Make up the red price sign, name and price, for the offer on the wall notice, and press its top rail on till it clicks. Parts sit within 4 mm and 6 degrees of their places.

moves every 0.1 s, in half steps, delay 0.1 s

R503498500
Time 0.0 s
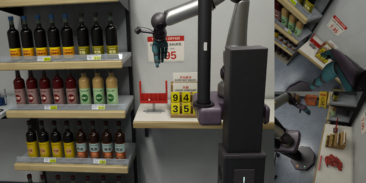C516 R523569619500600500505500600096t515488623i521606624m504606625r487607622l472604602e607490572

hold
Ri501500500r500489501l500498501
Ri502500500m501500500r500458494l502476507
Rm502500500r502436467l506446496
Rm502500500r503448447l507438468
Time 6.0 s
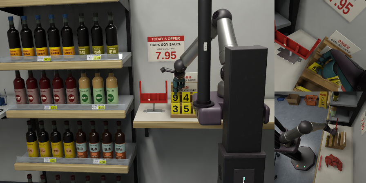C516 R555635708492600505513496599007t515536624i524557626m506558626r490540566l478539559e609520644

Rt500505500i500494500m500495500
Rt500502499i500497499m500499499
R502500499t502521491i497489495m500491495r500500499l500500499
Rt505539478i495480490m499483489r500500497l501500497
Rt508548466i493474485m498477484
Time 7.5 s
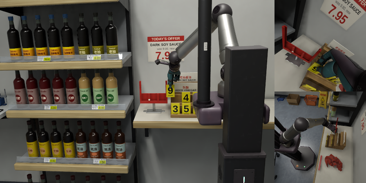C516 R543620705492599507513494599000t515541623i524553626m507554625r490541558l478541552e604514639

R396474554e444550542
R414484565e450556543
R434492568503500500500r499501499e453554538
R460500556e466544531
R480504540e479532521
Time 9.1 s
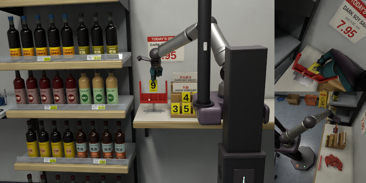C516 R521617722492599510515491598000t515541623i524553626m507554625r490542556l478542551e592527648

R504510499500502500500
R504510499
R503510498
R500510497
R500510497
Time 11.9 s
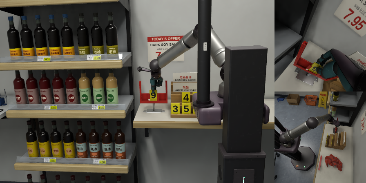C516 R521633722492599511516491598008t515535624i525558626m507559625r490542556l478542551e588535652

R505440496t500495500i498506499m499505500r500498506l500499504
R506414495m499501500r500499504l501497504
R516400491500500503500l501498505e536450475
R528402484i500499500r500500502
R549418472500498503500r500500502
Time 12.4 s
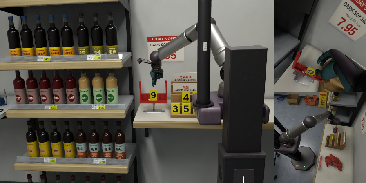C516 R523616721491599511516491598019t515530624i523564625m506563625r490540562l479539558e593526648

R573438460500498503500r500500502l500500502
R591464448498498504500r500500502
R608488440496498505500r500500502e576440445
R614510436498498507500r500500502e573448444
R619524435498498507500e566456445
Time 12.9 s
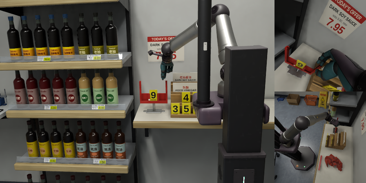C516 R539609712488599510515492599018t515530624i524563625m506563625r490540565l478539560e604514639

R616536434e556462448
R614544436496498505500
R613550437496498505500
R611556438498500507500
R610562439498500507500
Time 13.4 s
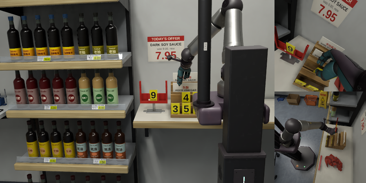C516 R566619698483598509514494599018t515530624i524563625m506563625r490540566l478539560e619505626

R605568440
R596570445498498504500
R582572453498498504500
R561566464
R536556478
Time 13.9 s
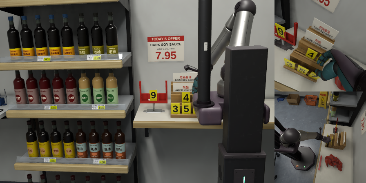C516 R585634687480598507514496599018t515530624i524563625m506563625r490540566l478539560e636512629

R517540489
R506522495
hold
hold
hold
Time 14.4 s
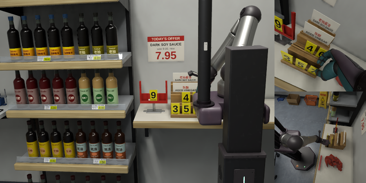C516 R587639686480598507514496599018t515530624i524563625m506563625r490540566l478539560e641518632

R502512499
R500526500
R500538500e531550531
R500540500e543560530
R502534499
R500526497
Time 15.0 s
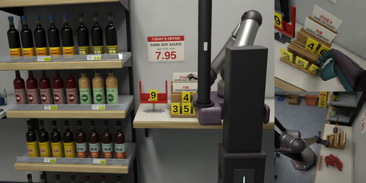C516 R587645686480598507514496599018t515530624i524563625m506563625r490540566l478539560e647527638

R500514497
hold
hold
R500500497
hold
hold
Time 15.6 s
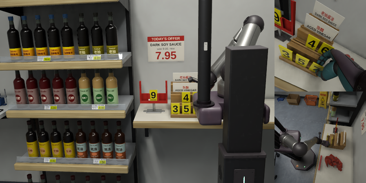C516 R587648686480598507514496599018t515530624i524563625m506563625r490540566l478539560e648529639

hold
hold
hold
R499500498
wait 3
Rt500504500i500496500m500496500
hold
Ri500496500m500495500
Rt499503500i500496500m500495500
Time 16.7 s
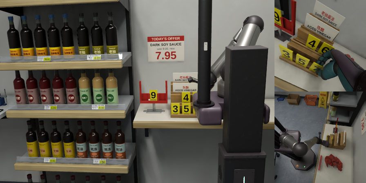C516 R587648686480598507514496599012t516533624i524560625m506560625r490540566l478539560e648530639

Rt499503500i500496500m500495500
Rt500503500i500496500m500495500
Rt500503500i500496500m500495500
Rt500504500i500496500m500495500
Rt500499500i500495500m500500499
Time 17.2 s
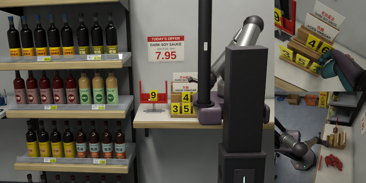C516 R587648686480598507514496599003t515536624i524555625m506554626r490540566l478539560e648530639

Rt502518493i498492497m499491495r500500499l501500499
Rt505536481i496484492m498483489r500500497l501500497
Rt508548467i494478486m498476484
R500496497t508546469r500500497
R500480497t508546469r500500497l501500497
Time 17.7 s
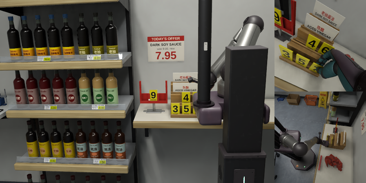C516 R587648686480598507514496599000t515539623i524552625m506552625r490540563l479539557e648530639

R500462493i494477487m498476484
R489448478r500500497
R472440463r500501497l500500498
R444430457
R420422461501500502500e423426465
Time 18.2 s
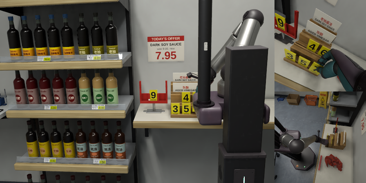C516 R583638682480598507514496599000t515539623i523553625m506552625r490540559l479539554e643519633

R401418472r500501498l500501498
R390418488
R387418503502500499500
R384420516r499501499l500501499
R384422526
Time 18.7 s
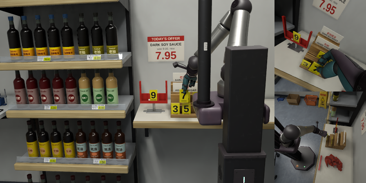C516 R560621680480598508514494599000t515539623i523553625m506552625r490541557l479540552e624507627

R385426534501500502500
R390430544e455508524
R390432551503498500500e458518534
R395436560e457528543
R397438566503500500500e452534546
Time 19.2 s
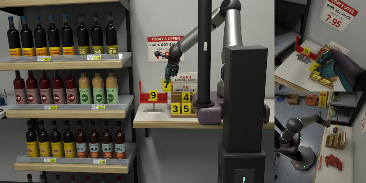C516 R536606690480598509513493599000t515539623i523553625m506552625r490542556l478541551e613508631

R400442574e449540552
R403446581503500500500e443546554
R408454590e438554554
R415462597e436560554
R432476599e439564552
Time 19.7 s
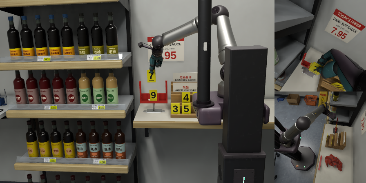C516 R515595708481598510513493599000t515539623i523553625m506552625r490542556l478541551e601518642

R450490596e447562546
R471506575504500502500e461552535
R488514550
R498514524t507545470i495476486r500501499l500501500
R503508510
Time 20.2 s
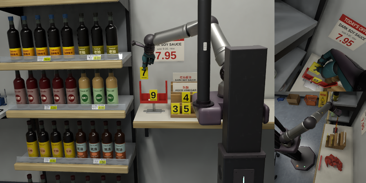C516 R507596723480597511513492599000t515539623i523553625m506552625r490542556l478541551e594528649

R502502503
hold
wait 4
R505496496
hold
hold
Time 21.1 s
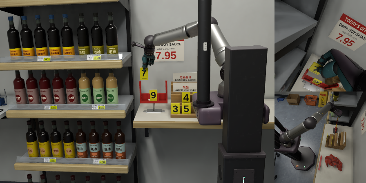C516 R507597724480597511513491599000t515539623i523553625m506552625r490543556l478542551e594528649

hold
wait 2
R502500499499496498500
R502502499499494498500
R502506499
R502508499
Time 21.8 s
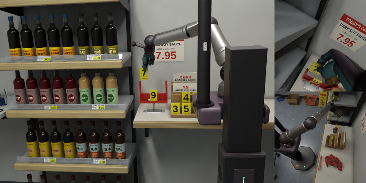C516 R507597724480597510511492599000t515539623i523553625m506552625r490543556l478542551e594529650

R503510498
R502510496
R502510496
R503510498
R502510499
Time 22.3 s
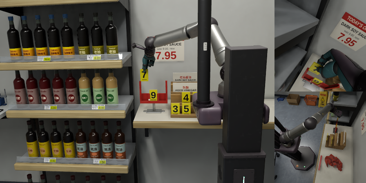C516 R508600724480598510511492599000t515539623i523553625m506552625r490543556l478542551e594529650

R502508499
hold
hold
hold
R502512496
R500530497
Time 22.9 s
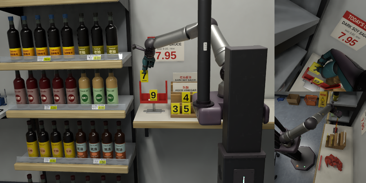C516 R507601724480598510511492599000t515539623i523553625m506552625r490543556l478542551e593530651

R500554497
R502570499e492532519
R503574498
R502568496
R502552496
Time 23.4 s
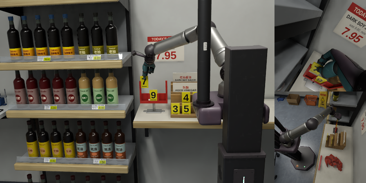C516 R507614724480598510511492599000t515539623i523553625m506552625r490543556l478542551e591535654

R500534497
R503524498
R503518498
hold
hold
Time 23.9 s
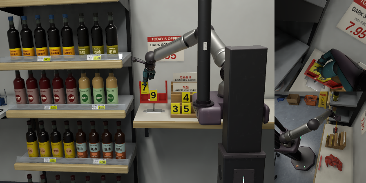C516 R507621724480598510511492599000t515539623i523553625m506552625r490543556l478542551e590538655

hold
hold
R503512498
R503528498501500502500
R503548498e494528512
R503556498e492534513
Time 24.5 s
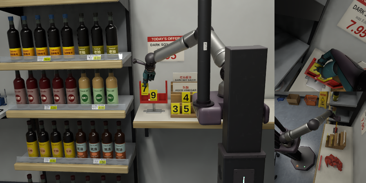C516 R507625724480597510511492599000t515539623i523553625m506552625r490543556l478542551e589539655

R502552496
R502538496
R502522496
hold
Rt507544471m498477485
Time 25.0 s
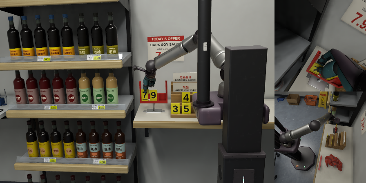C516 R507634724480597511511491599000t515539623i523553625m506552625r490543556l478542551e588544657

R502500499
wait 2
Rt502525488i497487494m499488493
R502498499t500501500i500500501m500499500
R502496499t500498500i500502500m500502500
R502492499t500496500i501504500m499504500
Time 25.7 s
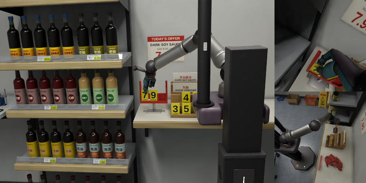C516 R507634724480597511511491599002t515537624i523554626m507554625r490543556l478542551e588544657

R502476496t500493499i500509499m500509499r500499502l500499501
R504458495t500493500i501509500m499510500r500498506l500500503
R506448485500500497500t500496501i500506501m500507501r500499504l500499503
R515450473500500493500m500502501r500497504l501498506
R535462453496500485500r500499505
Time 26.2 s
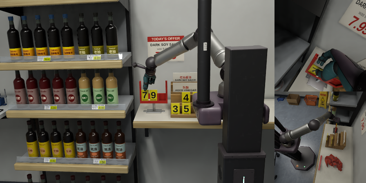C516 R508627722481598511510491599019t515530624i523564626m506564625r490541560l478540555e589539655

R560474437496502478500l501500503e526452478
R583490427494502472500l500500502e530450477
R599504422495502466500r500500502e527454477
R610516426493502460500r500500501e520460477
R614524431492504456500l501500501e513468480
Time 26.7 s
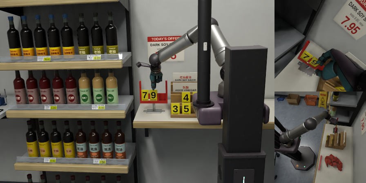C516 R523625709499600508510492599018t515530624i523563626m506563625r490540565l478539559e594530651

R616528434490504454500e508476484
R617532439490504454500e506484488
R619536442492502456500e504488492
R619540445493502460500e505494496
R611540451493502465500e506498501
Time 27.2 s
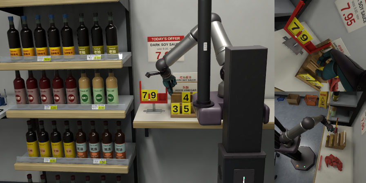C516 R551632695533594501510495599018t515530624i523563626m506563625r490540566l479539560e597524647

R600538456495502471500e505504504
R576534467497502480500
R553530477498502487500
R529520488
R514510495
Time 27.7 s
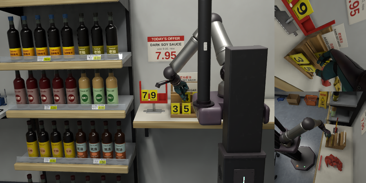C516 R567639689547588498511496599018t515530624i523563626m506563625r490540566l479539560e598525648

hold
hold
hold
R503512498
R505524496
R505536496
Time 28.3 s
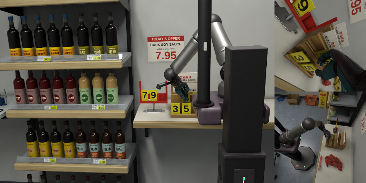C516 R568641689547588498511496599018t515530624i523563626m506563625r490540566l479539560e598526648

R503538498
R500534497
R500526497
R502516499
hold
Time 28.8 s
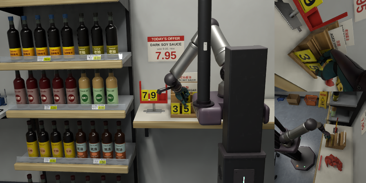C516 R568648689547588498511496599018t515530624i523563626m506563625r490540566l479539560e595531652

hold
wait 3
Rt500505500i501493499m500495500
hold
Rt500505500i500494500m500495500
Rt500505500i500495500m500495500
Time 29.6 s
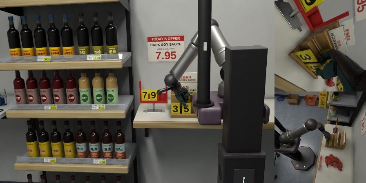C516 R568649689547588498511496599009t515534624i524557625m506559625r490540566l479539560e595531652

Rt500504500i500495500m500495500
Rt500505500i500494500m500495500
Rt500502499i499499499m500499499
Rt502521492i497491496m499491495r500501499l500500499
Rt506538478i495482490m498483489r500500497l500500497
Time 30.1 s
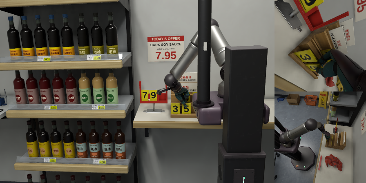C516 R568649689547588498511496599002t515537625i524554626m507554625r490540566l479539560e595531652

Rt508547467i494475486m498477485
R502486499t508545468r500500497
R502468496t508545469i494474485m497476484r500500497l501501498
R502438496l501501498e519460475
R500410493r500500497l501501498e528442461
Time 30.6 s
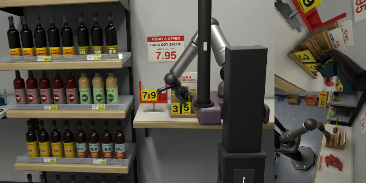C516 R568644689547588498511496599000t515541623i523553625m507554625r490540561l479540555e596528650

R497386492l500500498e530428447
R493372490502500499500r500501497l500500498e527422437
R484366495e522426433
R471366502503500500500r500501498l500501498e516438438
R458372517503500500500e505456451
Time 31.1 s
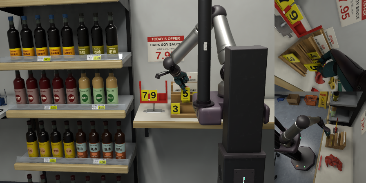C516 R566621688547588499511495599000t515541623i523553625m507554625r490541558l479541553e601515640

R445382534e494478472
R433400554502500499500i494474485r500501499l500501499e478500497
R422418572e463522521
R416440584503500500500e451540538
R416458594r499501499e441556548
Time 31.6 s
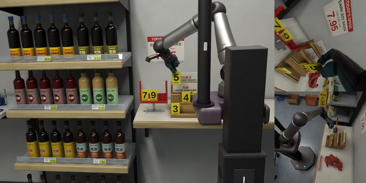C516 R550598700547588500511494599000t515541623i523553625m507554625r490542556l478542551e597513637

R421476595503500500500e435564550
R428490590e432570546
R441502575
R460510553503500500500
R479512531
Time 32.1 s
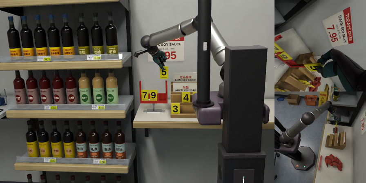C516 R535596718547588500511493599000t515541623i523553625m507554625r490542556l478542551e584526645

R491508514
hold
R500500500
hold
hold
hold
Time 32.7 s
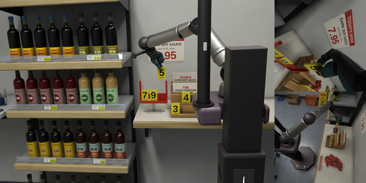C516 R534597720547588501511492599000t515541623i523553625m507554625r490542556l478542551e582528646

R503498498502500499500
R502500496503498498500
R502500496505498496500
R500504497505498496500
R502506499
R500510497
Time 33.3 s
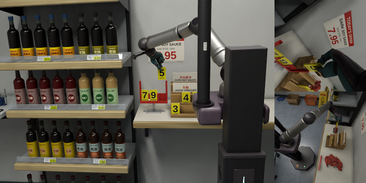C516 R534598720549587504510490599000t515541623i523553625m507554625r490542556l478542551e581528646

R502510496
R502510496
R503510498
R503510498
R503510498
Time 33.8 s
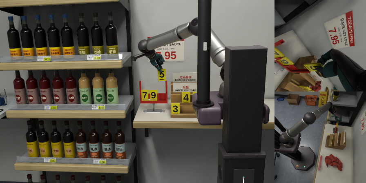C516 R533600720549587504510489599000t515541623i523553625m507554625r490542556l478542551e581529646

Rt508544470r500501500
hold
hold
hold
R503514498
R503532498
